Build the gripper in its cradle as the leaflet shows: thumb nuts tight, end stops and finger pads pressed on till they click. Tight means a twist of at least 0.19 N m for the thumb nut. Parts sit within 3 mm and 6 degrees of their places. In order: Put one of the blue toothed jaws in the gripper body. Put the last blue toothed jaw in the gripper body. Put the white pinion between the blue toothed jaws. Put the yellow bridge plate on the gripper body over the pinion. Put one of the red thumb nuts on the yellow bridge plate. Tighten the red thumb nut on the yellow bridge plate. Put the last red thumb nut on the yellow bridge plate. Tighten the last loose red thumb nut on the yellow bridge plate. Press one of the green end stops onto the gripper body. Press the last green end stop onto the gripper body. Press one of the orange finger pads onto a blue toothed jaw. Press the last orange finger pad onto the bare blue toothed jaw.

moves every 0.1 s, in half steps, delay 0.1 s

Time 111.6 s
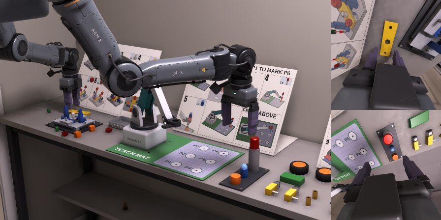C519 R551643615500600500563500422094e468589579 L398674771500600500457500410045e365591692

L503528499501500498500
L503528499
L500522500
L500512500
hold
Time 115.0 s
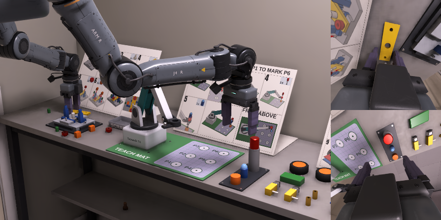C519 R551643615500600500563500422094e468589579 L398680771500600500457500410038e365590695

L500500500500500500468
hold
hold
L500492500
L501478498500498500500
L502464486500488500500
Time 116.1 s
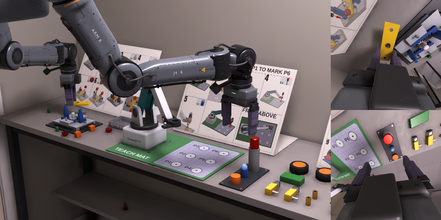C519 R551643615500600500563500422094e468589579 L399666759500600500495500400031e363595679

L504456424499432502500
L504454424497432501500
L506456426498432499500
L506464431500436500500
L504486439499444502500e461500483
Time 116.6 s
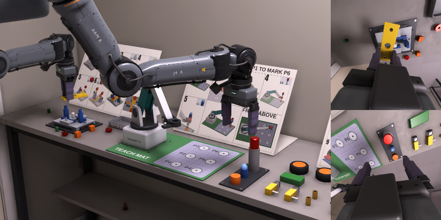C519 R551643615500600500563500422094e468589579 L400654740500600500550500414031e355598663

L503514451497456501500e478498484
L502540466498470499500e501500477
L502556481500484500500
L501554492500494500500
L501536498
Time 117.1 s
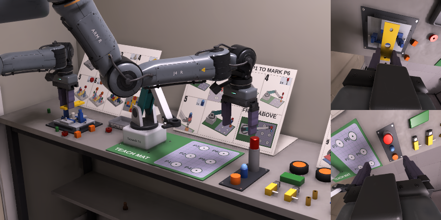C519 R551643614500600500563500422094e468589579 L401661728500600499578500438031e351598657

L502520501
hold
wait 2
L498500499
hold
hold
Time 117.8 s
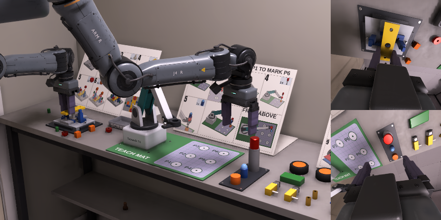C519 R551643615500600500563500422094e468589579 L401665729500600499578500438031e354598655

hold
L500502500
L498504499500498500500
L498506499
L500510500
L502512501
L500510500
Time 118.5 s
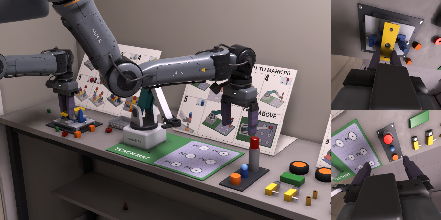C519 R551643615500600500563500422094e468589579 L401667728500600499579500438031e355598655

L498510499
L497512501
L499512502
L500512500
L500510500
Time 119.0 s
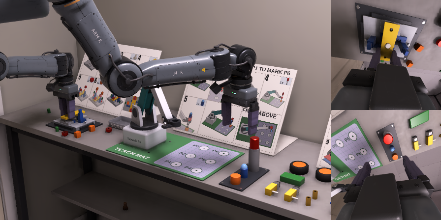C519 R551643615500600500563500422094e468589579 L401670729500600499579500438031e357598654

L500510500
L500508500
L500504500
hold
hold
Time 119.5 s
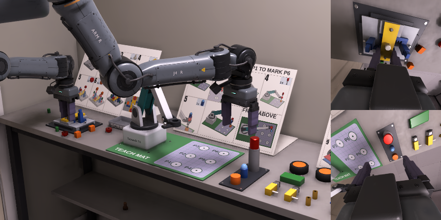C519 R551643615500600500563500422094e468589579 L401672729500600500579500438031e358598654

L500502500499500502515
L500502500499500502510
hold
hold
hold
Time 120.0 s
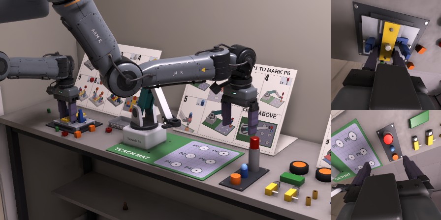C519 R551643615500600500563500422094e468589579 L401672728499600500579500438045e358598654

hold
hold
hold
Le487500499
L500494500
L498480499
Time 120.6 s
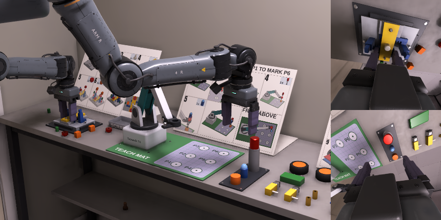C519 R551643615500600500563500422094e468589579 L401672729499600499579500438041e357598654

L500458500
L500432500
L505412498500502500500
L520404493500508500500
L537418485500516500500
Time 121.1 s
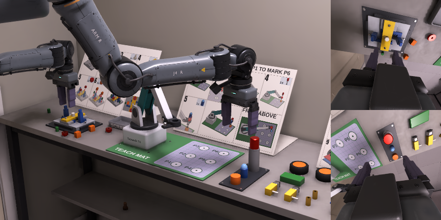C519 R551643615500600500563500422094e468589579 L401658728499600500578500438041e350598656

L557450479498526499500
L573488472498532499500e528502512
L586524467500538500500e540502502
L590550462500540500500
L589562464499540497500
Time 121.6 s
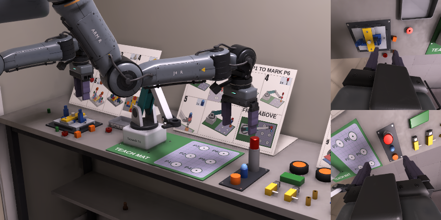C519 R551643615500600500563500422094e468589579 L420650721499600500557501418041e352598662

L586562467499538497500
L578560470501534498500
L560556476501526498500
L537554485501516498500
L517548492501508498500
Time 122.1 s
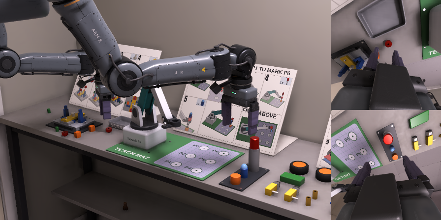C519 R551643615500600500563500422094e468589579 L440667713500600500530500404041e365597665

L503536497
L500520500
L502508501500500500500
L502502501
hold
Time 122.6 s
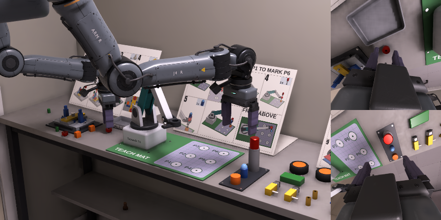C519 R551643615500600500563500422094e468589579 L441673713500600500528500404041e368597665

hold
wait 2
L498512499500494500500
L499524497500488500500
L499528497
L500524500
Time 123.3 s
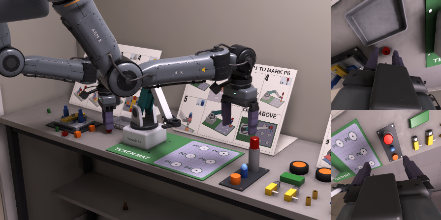C519 R551643615500600500563500422094e468589579 L441675713500600500531500405041e368597665

L500514500500498500500
L500504500
hold
hold
L499500502500500500460
L500500500
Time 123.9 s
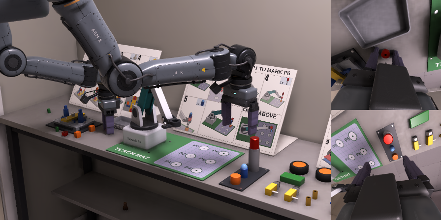C519 R551643615500600500563500422094e468589579 L441680712500600500533500406041e369597665

hold
hold
hold
hold
L499490502
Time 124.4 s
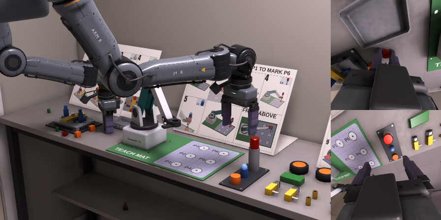C519 R551643615500600500563500422094e468589579 L441680712500600500533500406024e369597665

L497474503500498500500
L489464511500484500500
L477460523500462500500
L465462535500442500500
L456464542500428500500
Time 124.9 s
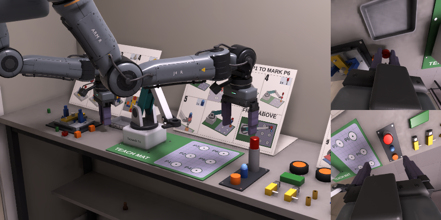C519 R551643615500600500563500422094e468589579 L438671716500600500552500414024e367597664

L451468544499420502500
L450468546499418502500
L451468549500418500500
L451468549500418500500
L449468548499418502500
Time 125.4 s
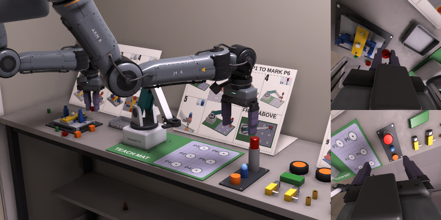C519 R551643615500600500563500422094e468589579 L424662728501600500597499474024e364597664

L452468547499420502500
L455478544499428502500
L463494536499438502500
L474516526500454500500
L485542515502474501500
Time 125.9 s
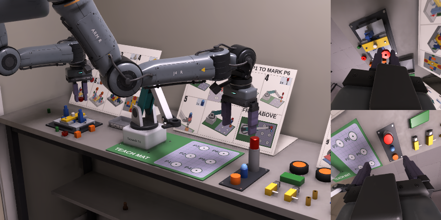C519 R551643615500600500563500422094e468589579 L412657740500600499591500541024e363597670

L493552506502488501500
L497540501
L500522500
L500510500
hold
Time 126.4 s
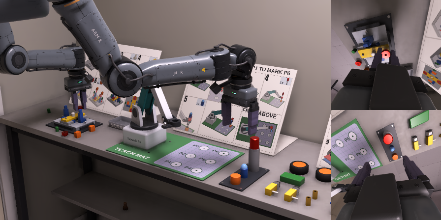C519 R551643615500600500563500422094e468589579 L411667741500600500587500549024e370596667

L500500500
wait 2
L501500498
L503500497
L503502497
L503504499
L501506498
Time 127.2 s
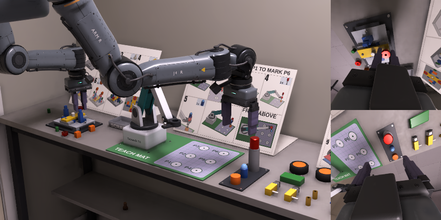C519 R551643615500600500563500422094e468589579 L411667741500600500587500549024e370596667

L500506500
L500506500
L500506500
L500506500
hold
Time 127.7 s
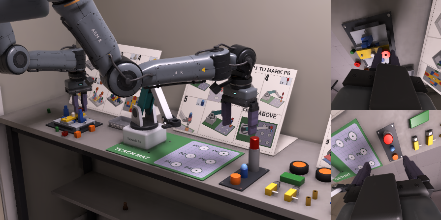C519 R551643615500600500563500422094e468589579 L411669741500600500587500549024e371596667

hold
L500502500500548500500
L498502499500596500500
L498502499500614500500
L497502501500616500500
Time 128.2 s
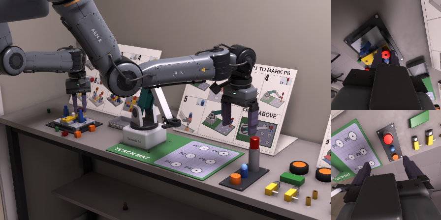C519 R551643615500600500563500422094e468589579 L411669741500600500600500505024e368597666

L497502501500616500500
L497502501500616500500
L497502501500616500500
L497502501500616500500
L497502501500616500500
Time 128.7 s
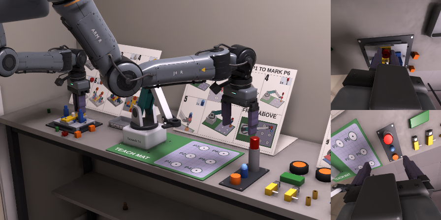C519 R551643615500600500563500422094e468589579 L411669741500600500550500413024e361598667

L497502501500616500500
L497502501500618500500
L499502502500618500500
L499502502500616500500e492496523
L499502502500616500500
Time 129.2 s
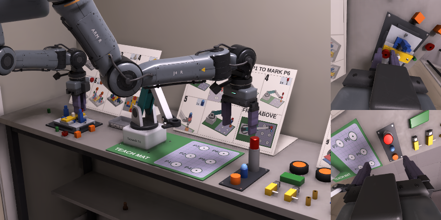C519 R551643615500600500563500422094e468589579 L411669741500600500445500416024e358597672

L499502502500616500500
L499502502500616500500
L499502502500616500500
L499502502501616498500e481488549
L500502500501616498500
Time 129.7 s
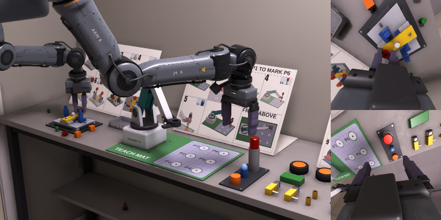C519 R551643615500600500563500422094e468589579 L411669741500600500401500510024e355595682

L500502500500616500500
L500502500500616500500e478474560
L500502500500616500500
L498502499500616500500e479472554
L498502499500614500500
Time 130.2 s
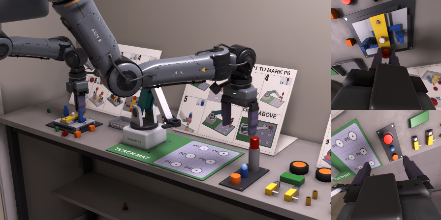C519 R551643615500600500563500422094e468589579 L411669741500600500464500593024e350589697

L498502499500614500500e486472544
L500502500500608500500e488466549
L498502499500568500500
L497502501500526500500
hold
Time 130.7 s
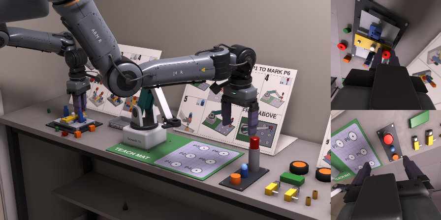C519 R551643615500600500563500422094e468589579 L411669741500600500545500589024e346582709

hold
L498502499500500500514
L498502499499498502506
hold
L498502499500500500500
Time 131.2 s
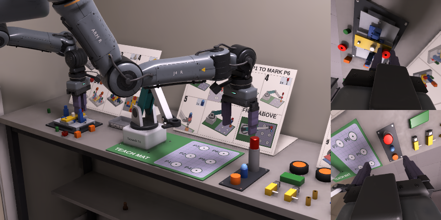C519 R551643615500600500563500422094e468589579 L411669741500600500546500589024e346581709

hold
hold
L501500503500494500500e501494507
L501500503500458500500e501494507
L501500503500414500500
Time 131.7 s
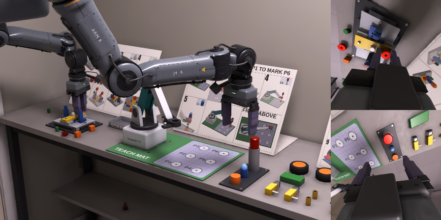C519 R551643615500600500563500422094e468589579 L411670741500600500544500590030e346581710

L500500500500394500500
L499500497500390500500e509526463
L500500500500390500500e515534450
L500500500500390500500
L498502499499390502500e518530447
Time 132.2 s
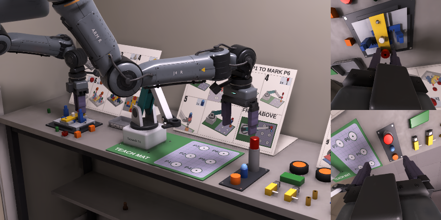C519 R551643615500600500563500422094e468589579 L411669741500600499444501583030e348586702

L499500502501390503500
L501500498502390501500
L500500500502390501500e519524441
L498500499500390500500
L499500497500390500500
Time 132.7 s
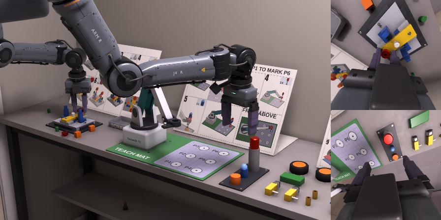C519 R551643615500600500563500422094e468589579 L411669741500600499400500492030e353593687

L500500500501390503500
L502500501501390503500
L500500500502392501500
L500498500502392501500
L500500500502390501500
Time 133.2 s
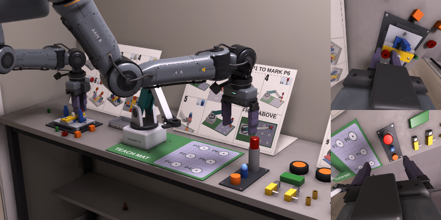C519 R551643615500600500563500422094e468589579 L411669741500600499449499414030e357597675

L503500499502390501500
L501500498500390500500
L500498500500392500500
L500500500499392502500
L502500501501390503500
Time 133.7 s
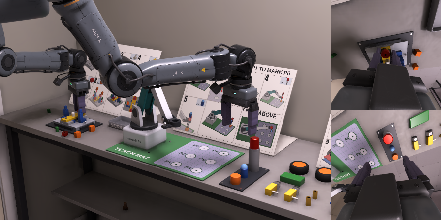C519 R551643615500600500563500422094e468589579 L411669741500600499558499419030e360598668

L502500501502390501500
L500500500502390501500
L500500500500390500500
L501500503500396500500
L500500500499434502500
